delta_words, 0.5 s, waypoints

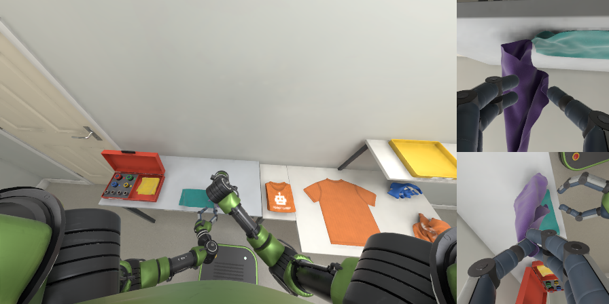R -62 744 320, -23 96 16, -32 8 -95, 0, tips 0 -5 144, 12 1 147, -12 2 147. L -109 938 257, 22 43 88, -97 0 25, 34, tips 0 26 145, 12 -25 146, -12 -25 147. Base. Camera 1036, 0 81 59, 100 0 0

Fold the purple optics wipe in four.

R right 0 tipaway 0t500520489i500484491m500482490 L left 9 up 2 away 18 tipaway 1 ccw 4 open 1t500500500i500500500m500499500 B500500500
